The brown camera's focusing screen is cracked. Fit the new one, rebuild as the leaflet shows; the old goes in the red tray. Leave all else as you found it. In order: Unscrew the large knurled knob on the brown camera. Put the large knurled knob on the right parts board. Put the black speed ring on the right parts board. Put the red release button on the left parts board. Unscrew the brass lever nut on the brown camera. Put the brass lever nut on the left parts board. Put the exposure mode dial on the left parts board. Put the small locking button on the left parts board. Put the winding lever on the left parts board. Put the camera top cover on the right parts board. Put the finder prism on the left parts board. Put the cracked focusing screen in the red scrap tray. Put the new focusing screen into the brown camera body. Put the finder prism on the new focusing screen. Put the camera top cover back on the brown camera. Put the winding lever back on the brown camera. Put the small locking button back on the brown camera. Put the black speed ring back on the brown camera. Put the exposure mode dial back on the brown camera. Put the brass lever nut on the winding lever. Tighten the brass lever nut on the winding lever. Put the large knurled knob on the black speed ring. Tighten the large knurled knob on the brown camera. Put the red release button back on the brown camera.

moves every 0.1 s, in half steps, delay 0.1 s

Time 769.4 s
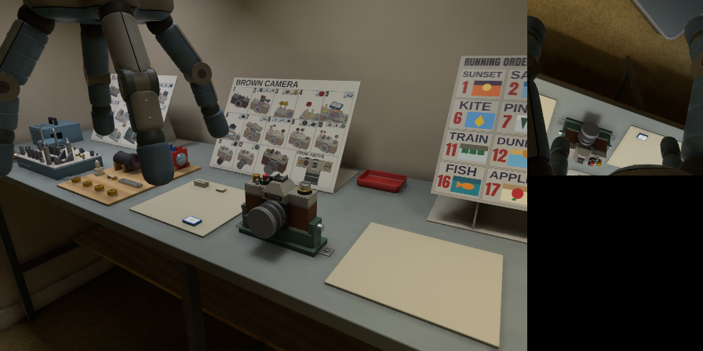C520 R466518324500600500444500583160t500407658i593500658m500593658r407500658e411461282

hold
B501500497
B504500489
B509500477
B513500465
B517499454
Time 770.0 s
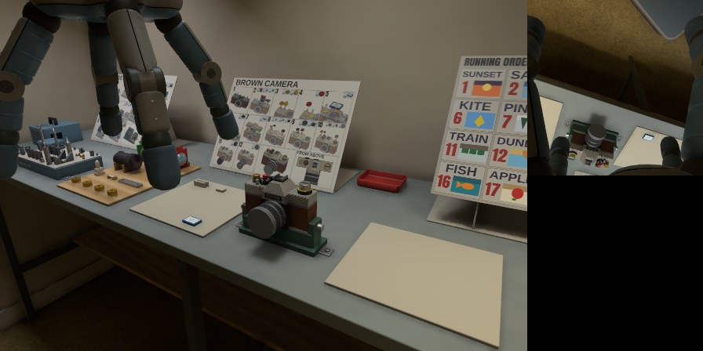C520 R468518322500600500447500585160t500407658i593500658m500593658r407500658e412461282

R501500498 B520499445
B523499438
B525498433
B528498427
R501500498 B529498424
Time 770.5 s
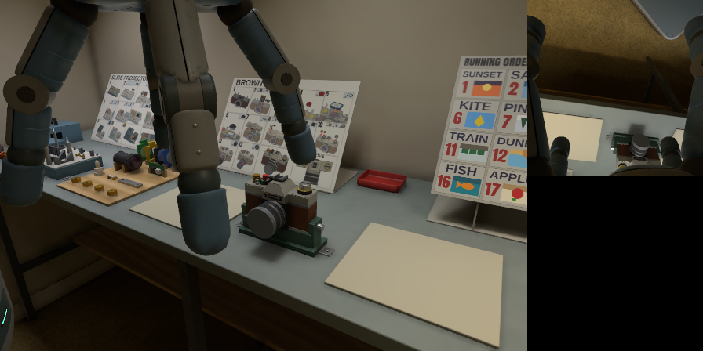C520 R484518303500600500469500595160t500407658i593500658m500593658r407500658e419461278

B529498423
B529498422
B529498425
B528498428
B526498433
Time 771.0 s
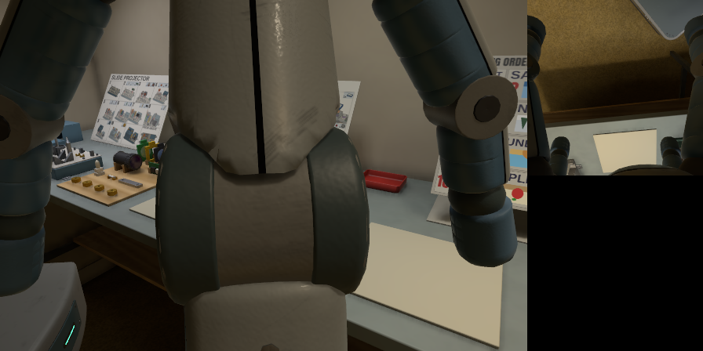C520 R497518276500600500497500600160t500407658i593500658m500593658r407500658e427461271

B523498440
B520499449
B516499458
B512499467
R498500502 B508499478
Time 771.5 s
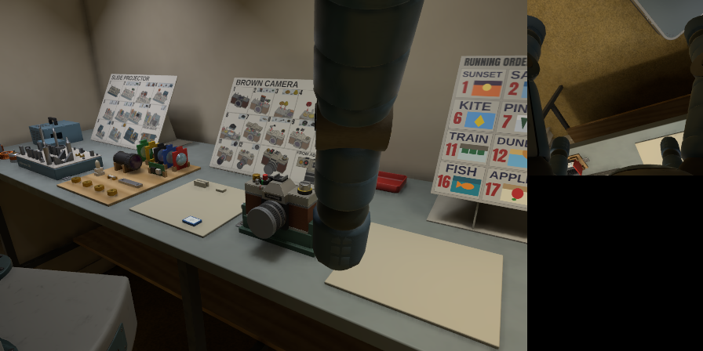C520 R501518256500600500518500598160t500407658i593500658m500593658r407500658e432461265

B504499490
B502499501
B502500510
B504500519
B507500528
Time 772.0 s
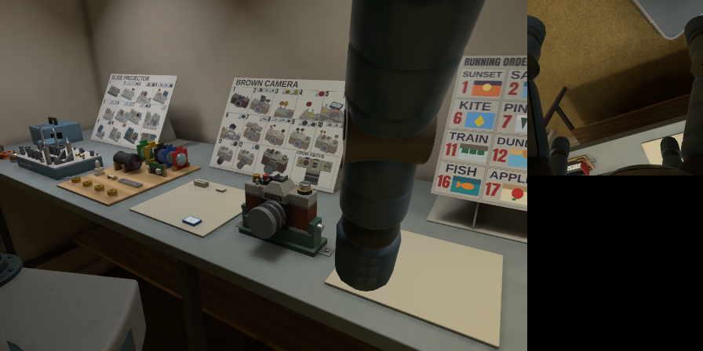C520 R503518255500600500519500598160t500407658i593500658m500593658r407500658e433461264

R502500502 B509500537
B511500545
B513500552
B515500559
R500500502 B516501566
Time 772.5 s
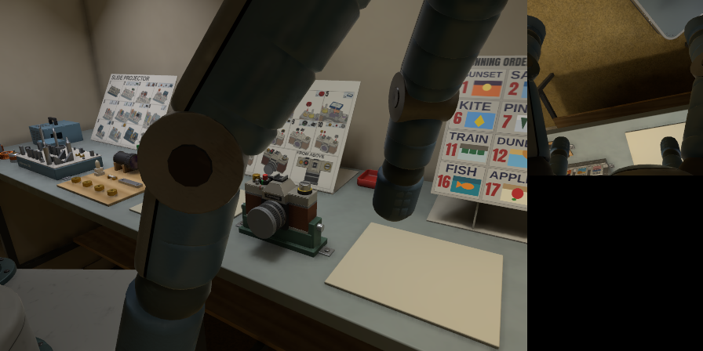C520 R513518267500600500505500600160t500407658i593500658m500593658r407500658e444461267

B518501572
R500498502 B519501576
B520501579
B521501583
B521501585
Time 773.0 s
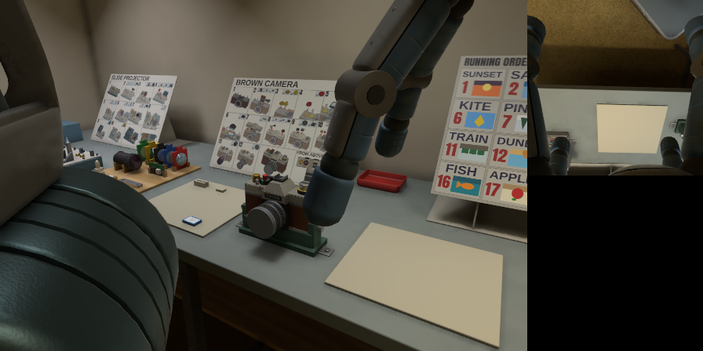C520 R529518297500600500476500597160t500407658i593500658m500593658r407500658e461461276

B521502586
B521502586
B521502584
B520502581
B520502577
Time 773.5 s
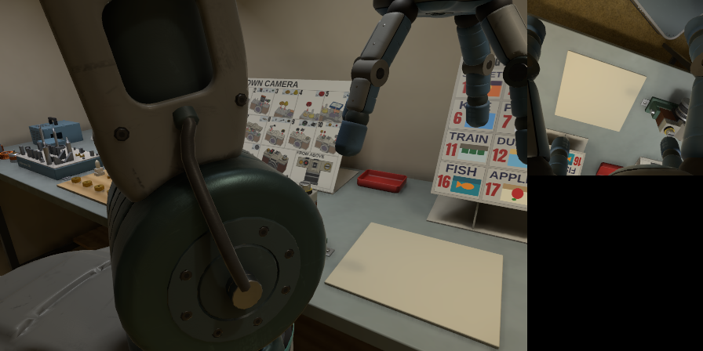C520 R536518333500600500447500585160t500407658i593500658m500593658r407500658e478461292

B519501572
B517501567
B515501562
B514501555
B512501547
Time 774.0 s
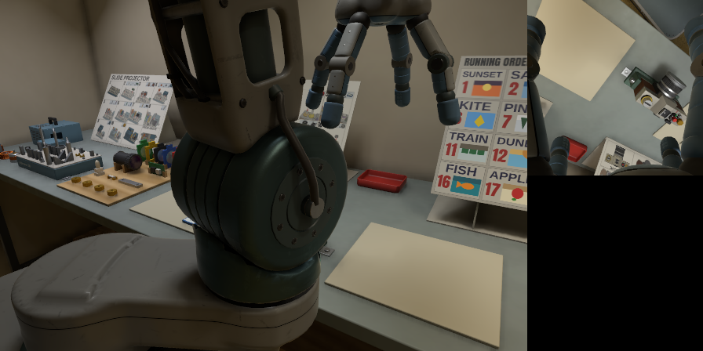C520 R532518363500600500428500569160t500407658i593500658m500593658r407500658e487461309

B510501539
R500500497 B508501531
B506501521
B504500512
B502500504
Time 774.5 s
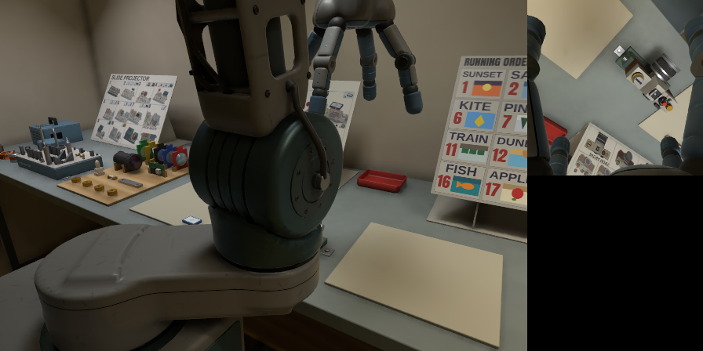C520 R528518377500600500420500560160t500407658i593500658m500593658r407500658e490461319

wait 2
B500500500
Ri506500497r494500497
Ri517500491r483500491
Ri519500490r481500490
Ri521500487r479500487
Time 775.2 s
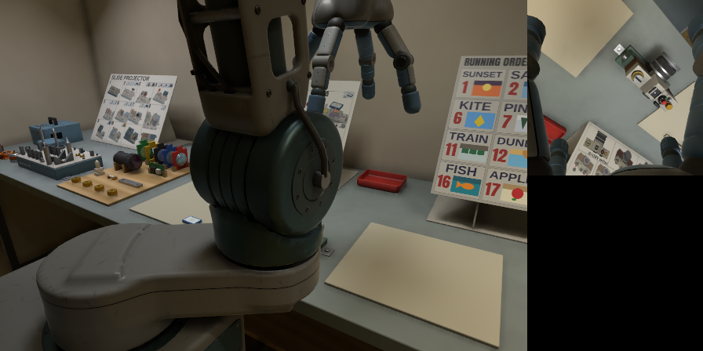C520 R528518377500600500419500559160t500407658i596500656m500593658r404500656e490461319

Ri517500488r483500488
Ri513500490r487500490
hold
hold
Rt500507500m500493500
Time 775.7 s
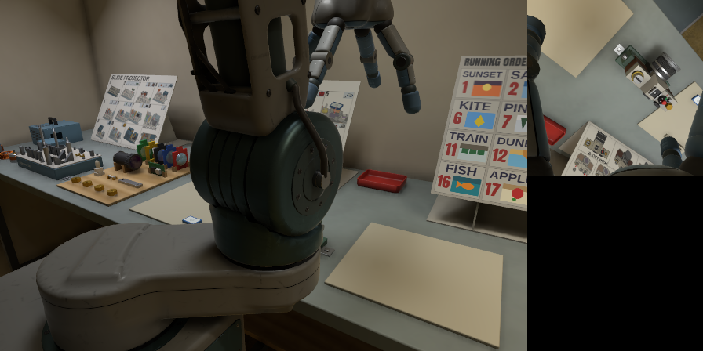C520 R528518377500600500419500559160t500407658i623500639m500593658r377500639e490461319

R498500501t500512500m500488500
R494500502t500511500m500489500
R492502503500502500500t500511499m500489499
R488502504500504500500t500511500m500489500e485504504
R487504506500508500500t500511500m500489500
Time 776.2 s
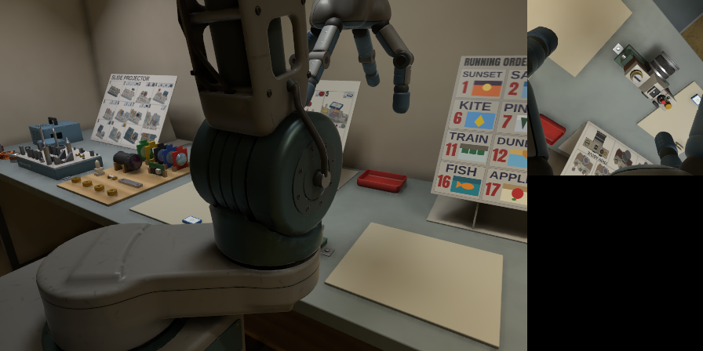C520 R527518378500600500420500559144t500419658i624500638m500582658r376500638e490462319

R483504508500512500500t500512500m500489500
R481504508500516500500t500511500m500489500
R477504510500520500500t500511500m500489500
R476506511500524500500t500512500m500489500
R474508513500528500500t500512500m500489500
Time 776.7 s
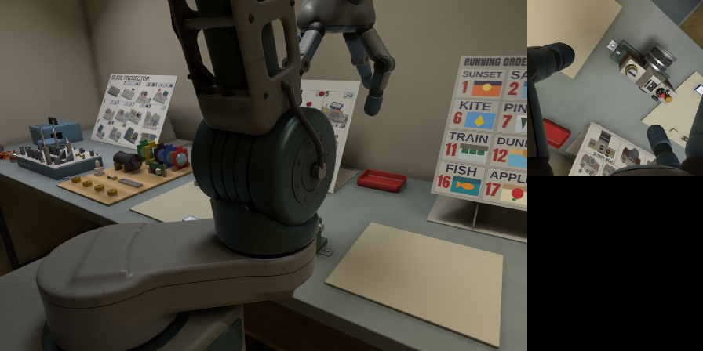C520 R523519380500600500428500569107t500438658i624500638m500564658r376500638e487463319

R471508512500530500500t500512500m500489500
R471506512500532500500t500512500m500488500
R473506511500532500500t500512500m500488500
R476508511500530500500t500512500m500487500
R476508511500528500500t500513500m500487500
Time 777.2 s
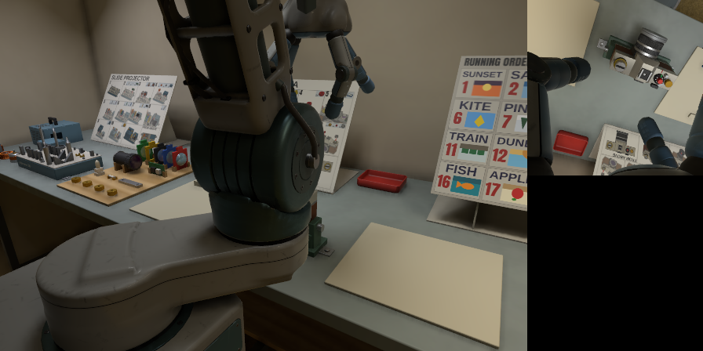C520 R516520383500600500450500586072t500457658i624500638m500548658r376500638e484465319

R476506511500524500500t500513500m500487500
R479506509500522500500t500513500m500487500
R482506509500520500500t500513500m500487500
R483506508500516500500m500487500
R485504507500512500500t500506499m500487499
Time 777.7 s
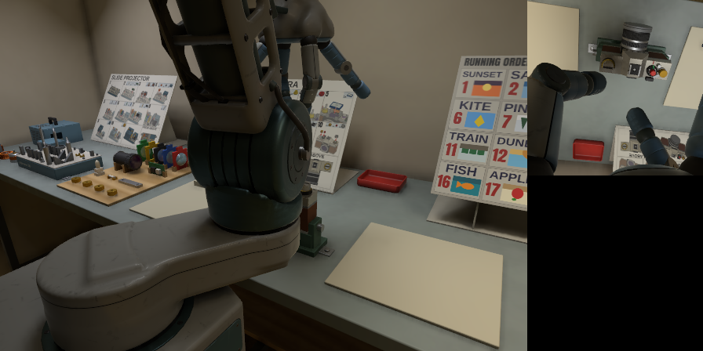C520 R510522385500600500470500596033t500477658i624500638m500529658r376500638e483466319

R487504506500510500500t500505498m500492497
R489504506500508500500t500517491i497500502m500477487r503500502
R489504506500504500500t500505498i499500500m500491496r501500500
R491502505500502500500t500512493i497500503m500479488r503500503
R494502502t500510493i493500505m500481488r507500505
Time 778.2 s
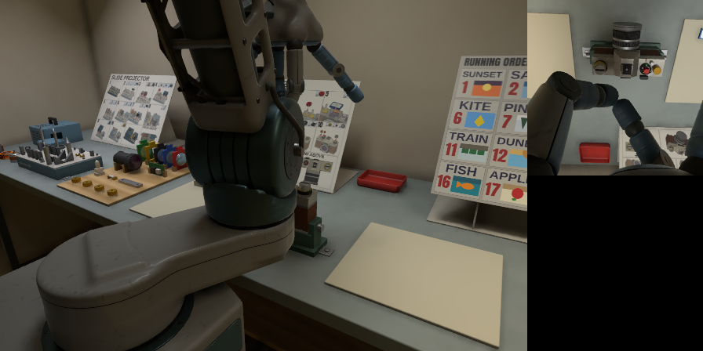C520 R506523387500600500479500598000t500492653i622500640m500508651r378500640e482467320

Rt500496502i501500499m500505503r499500499
R498500501t500494504i497500502m500509505r503500502
Rt500492504i505500496m500510505r495500496
Rt500499500i500500501m500500501r500500501
Rt500509495i497500503m500486493r503500503
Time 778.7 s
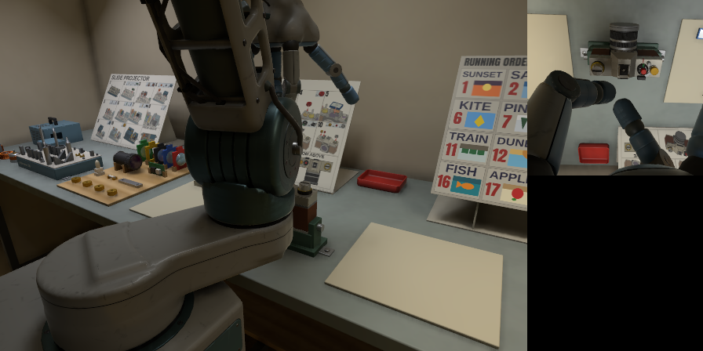C520 R505523387500600500479500598007t500486656i620500641m500512654r380500641e482467320

Rt500516491i493500505m500477486r507500505
Rt500512493i493500505r507500505
Rt500492505i506500495m500512506r494500495
Rt500491505e491502505
hold
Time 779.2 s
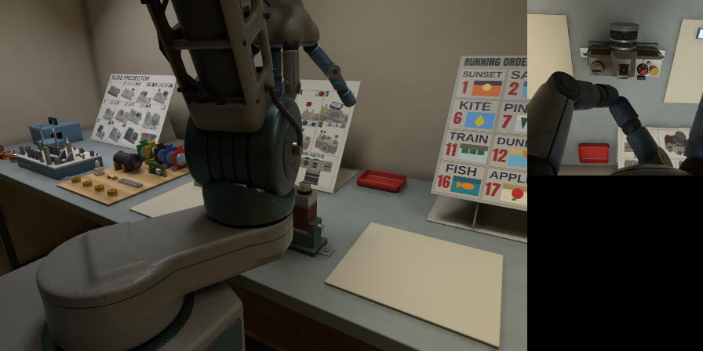C520 R505523388500600500479500598000t500491653i616500644m500506652r384500644e482467320

hold
R500500500498500501500
hold
hold
R504510502500520500500t500501500m500499500e470508511
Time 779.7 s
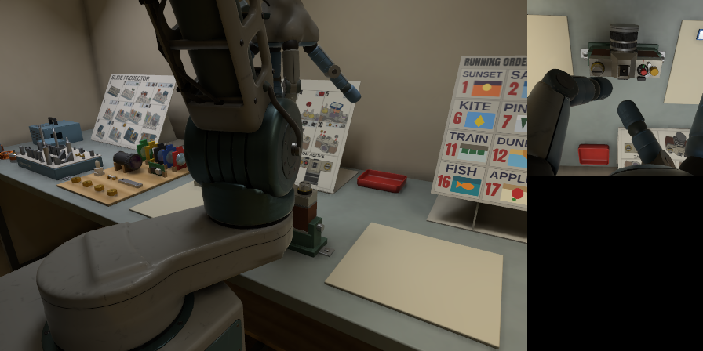C520 R505523387500600500479500598015t500483658i624500638m500517658r376500638e481467320

R510520503500544500500t500507497i499500501m500489495r501500501e442512523
R507522502500570500500t500501499i500500499m500498499r500500499e441512529
R507518499500590500500t500509495i498500501m500486493r502500501e439508533
R509518498502600499500t500501500i500500499m500499500r500500499e442506536
R507520502500606500500t500508496i497500503m500488493r503500503e450502537
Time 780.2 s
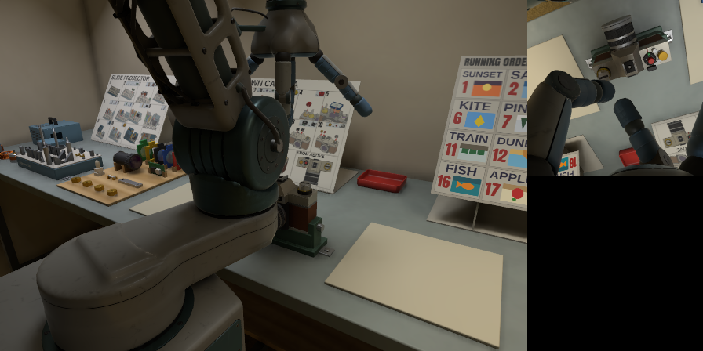C520 R507527388500600500525500597005t500487656i623500639m500511655r377500639e470469327

R508522501500608500500t500512493m500482488e462498535
R511520501500608500500t500496503i501500500m500507504r499500500
R507520502500608500500i503500498m500509505r497500498
R507520502500608500500t500494504m500509505
R508518501499608498500t500497501
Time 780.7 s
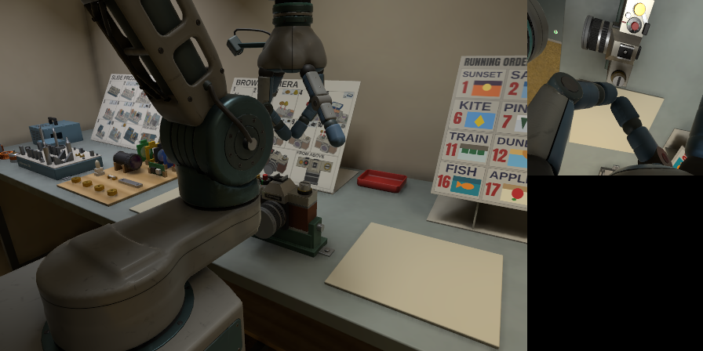C520 R509533388500600500594501533002t500488656i623500639m500509655r377500639e459469337

R508518501500608497500t500499500
R508520501502606499500e462490558
R508520501500606500500e459484571
R508518504500608500500e466480573
R508518501499608498500e479484555
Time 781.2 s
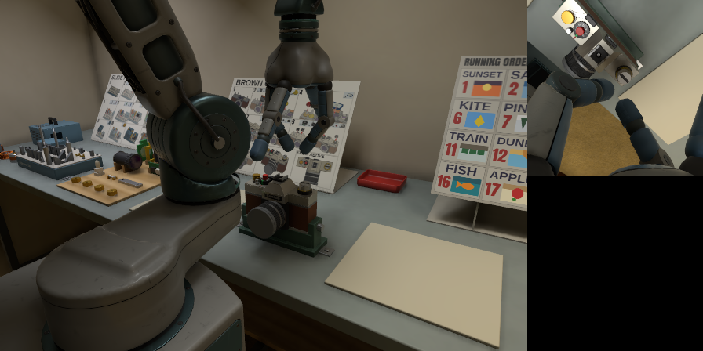C520 R511538389499600500580500439010t500485657i624500638m500514657r376500638e451466350

R509520498499608498500
R510522500500606497500
R511522501502584499500
R508520501500554500500
R506514501500528500500
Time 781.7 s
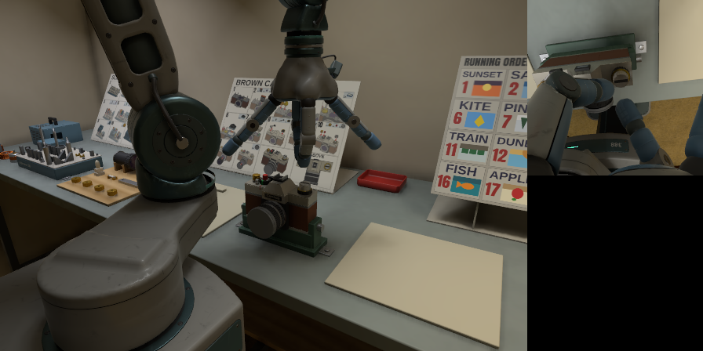C520 R514543389500600500499500400010t500485657i624500638m500514657r376500638e450463360

R503506500
hold
hold
R500500500500504500500
R500504500500514500500
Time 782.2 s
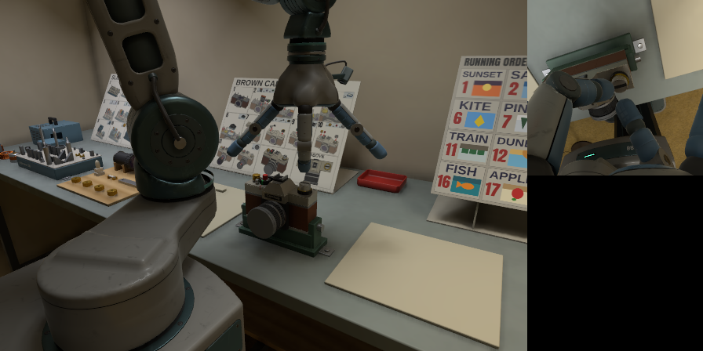C520 R515545389500600500487500401010t500485657i624500638m500514657r376500638e451462361

R502508499500522500500
R500510497500526500500
R500510497500528500500
R500510497499528498500
R500510497499528498500
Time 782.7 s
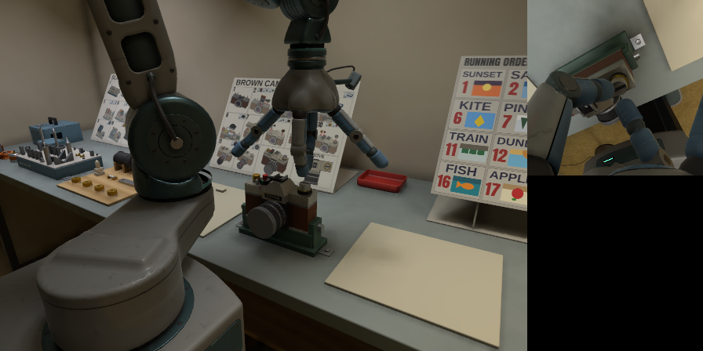C520 R515547389500600500466500406010t500485657i624500638m500514657r376500638e451462362

R500510497500526500500
R500510497500526500500
R502510499500526500500
R500510497500528500500
R500510497500528500500
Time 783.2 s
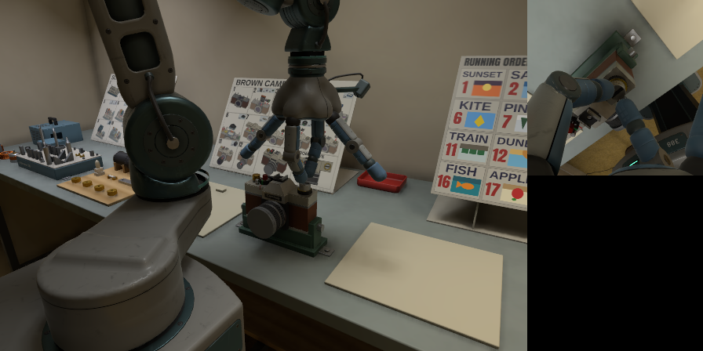C520 R515550388500600500446500416010t500485657i624500638m500514657r376500638e452462363

R502508499500522500500
R502506499502512499500
R500504500
R499504498500500500500
R500504500
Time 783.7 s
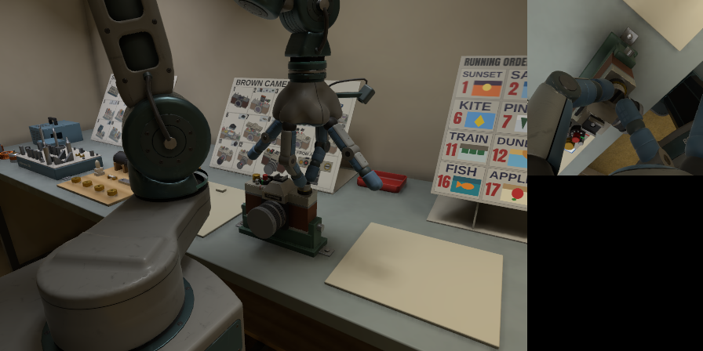C520 R515552388500600500433500426009t500485657i624500638m500514657r376500638e452462363

R500504500
R500500500
Rm500502501
hold
hold
Rm500502501
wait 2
R500500500
Rt500505500m500497501
Rm500496500
Rt500505500m500495500
Rt500499500m500494500
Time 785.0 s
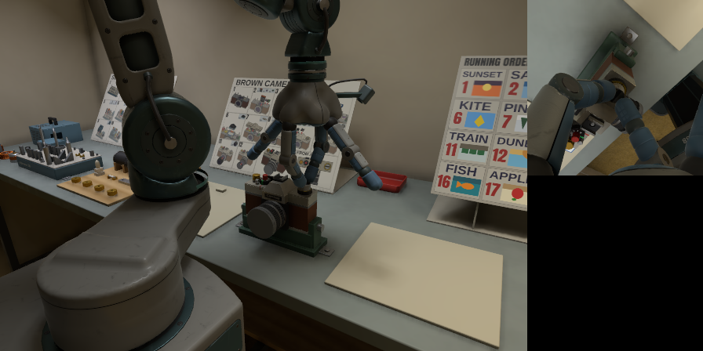C520 R515552387500600500433500426006t500488658i624500638m500513658r376500638e452462363

Rm500493499
Rt500505498m500493496
Rt500511495i497500503m500486491r503500503
Rt500516492i493500506m500479486r507500506
R501502502i493500506m500479486r507500506
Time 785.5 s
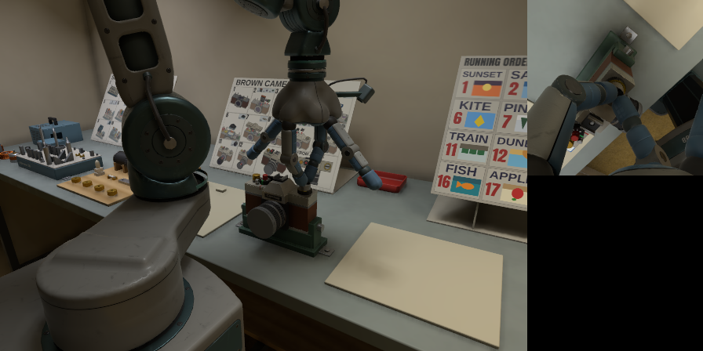C520 R515551387500600500433500426000t500490657i624500638m500509658r376500638e452462363

Rt500514492i493500506r507500506
Ri493500505r507500505
Ri493500505r507500505
Ri493500505r507500505
Ri493500505r507500505
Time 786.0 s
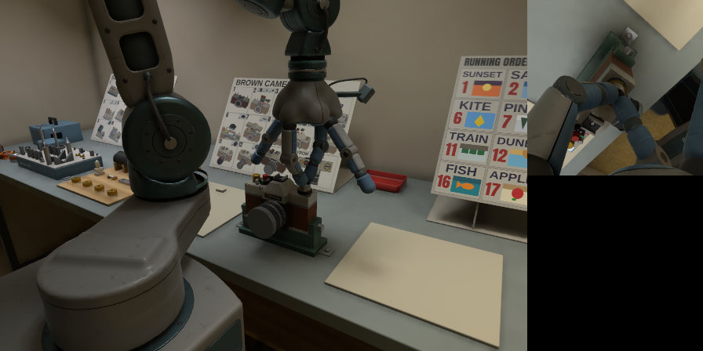C520 R515551387500600500433500426000t500491657i613500647m500510658r387500647e452462363

Rt500518489i493500505m500472481r507500505
Rt500519488i496500502m500471480r504500502e497496512
Ri500500499m500471479r500500499
Ri502500499r498500499e496496518
Rt500520488i497500502r503500502
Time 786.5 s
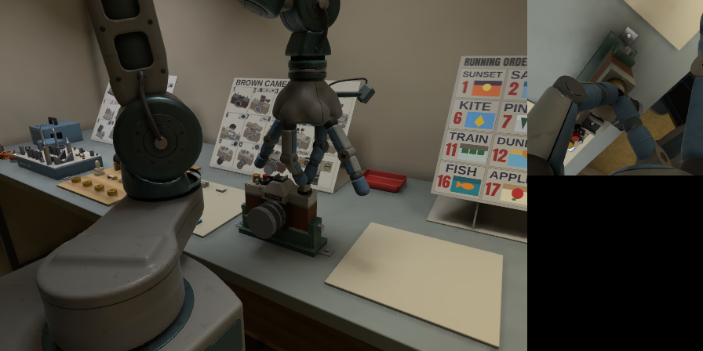C520 R515551387500600500433500426000t500491657i605500653m500510658r395500653e451461365

Re497498512
R501502502500474500500i499500501r501500501
R500502500500426500500
R500502500500390500500
R500502500500378500500i503500498r497500498
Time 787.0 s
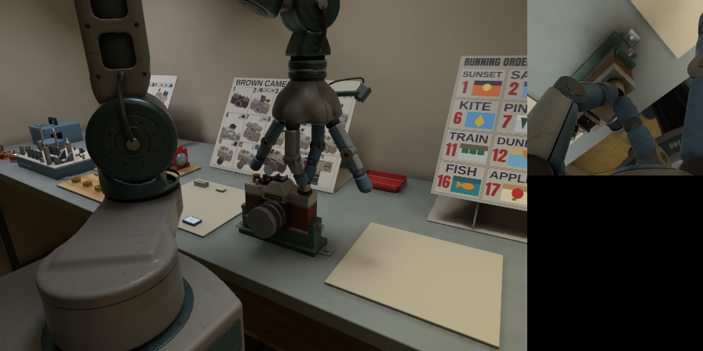C520 R515551388500600500452500412000t500491657i605500653m500510658r395500653e451461367

R500502500500376500500i504500498r496500498
R502502499500376500500
R502502499500376500500
R502502499500378500500
R503502500500378500500e501498504
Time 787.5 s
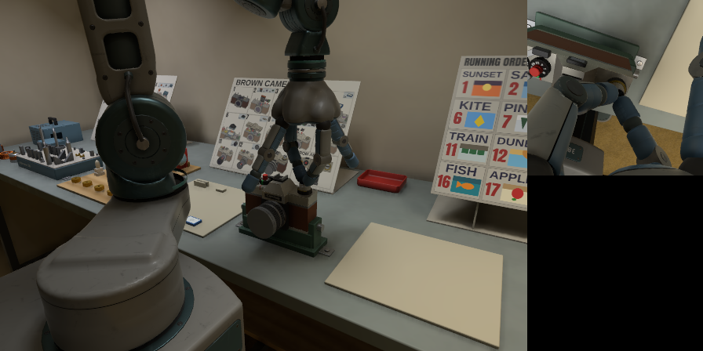C520 R515551388500600500557500418000t500491657i609500650m500510658r391500650e451461366

R503502500500376500500
R503502500500376500500
R503502500500378500500
R503502500500378500500
R503502500499376498500
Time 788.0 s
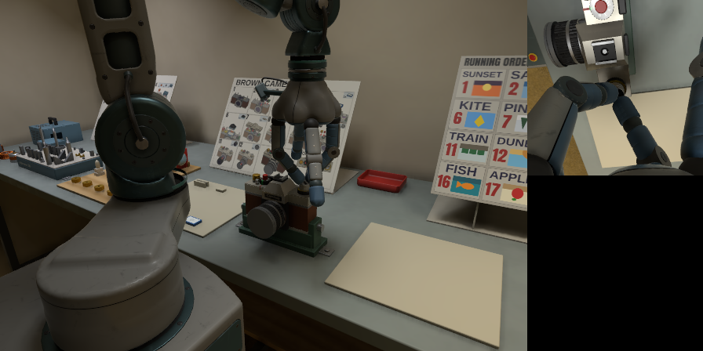C520 R515551387500600500599500515000t500491657i609500650m500510658r391500650e451461367

R503502500499376498500
R503502500500378500500e501500502
R503502500500378500500
R501502502500376500500
R501502502500376500500
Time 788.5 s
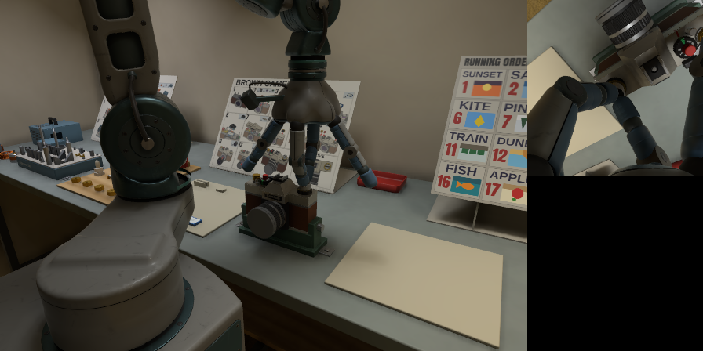C520 R515551387500600500541500591000t500491657i609500650m500510658r391500650e451461366

R501502502500378500500
R501502502500378500500
R501502502500376500500
R501502502502376499500e499500498
R501502502502376499500
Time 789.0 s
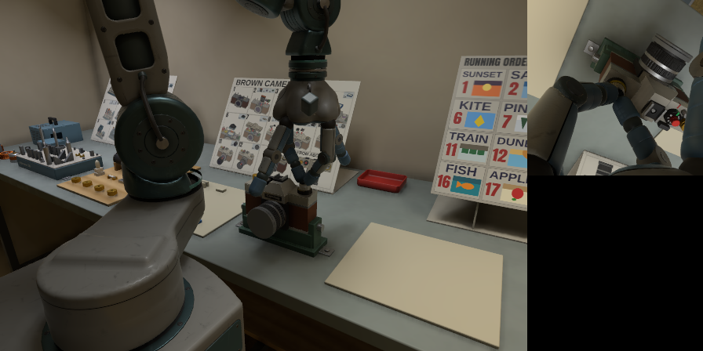C520 R515551387499600500436500577000t500491657i609500650m500510658r391500650e452461364

R501502502500396500500
R501502502500428500500
R501502502500452500500
R500502500502460499500
R501502502500460500500
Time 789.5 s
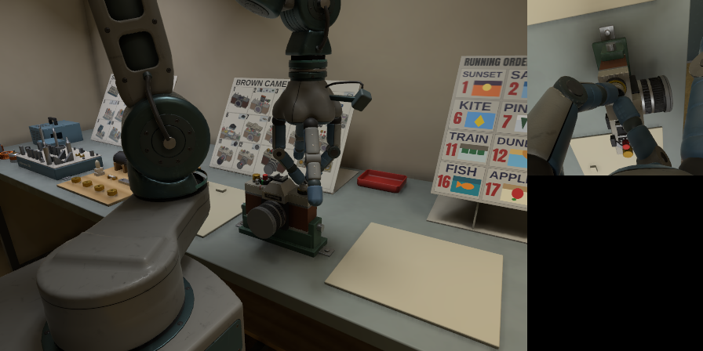C520 R515551387500600500400500499000t500491657i609500650m500510658r391500650e452461363

R500502503500460500500e509508470
R501502502500466500500e518514448
R500502500502480499500
hold
hold
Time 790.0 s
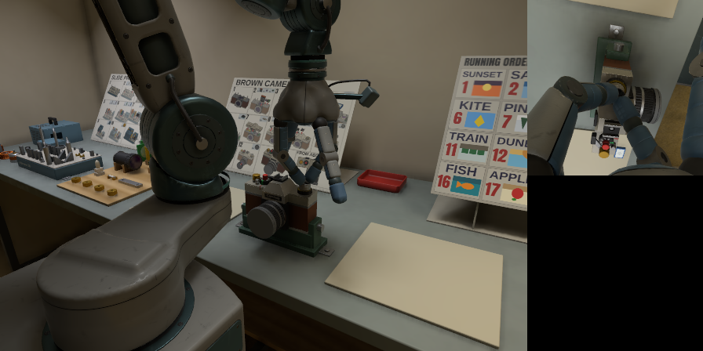C520 R515551387500600500406500466000t500491657i609500650m500510658r391500650e454464356

hold
Rt500516490i503500498m500475483r497500498
Rt500506495i509500493m500488492r491500493
Rt500497499m500501498
Rt500495500m500505500
